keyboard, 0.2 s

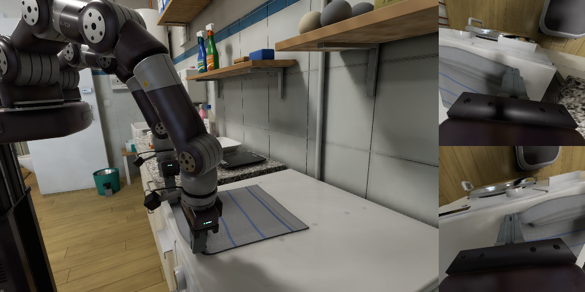R -68 327 442, -12 97 20, -39 -24 89, 3. L -170 327 675, 9 96 -27, -39 28 88, 3. Camera 357, -2 24 97, 100 6 0

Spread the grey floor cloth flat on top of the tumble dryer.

R> a2 s1 x3 L> a2 x1
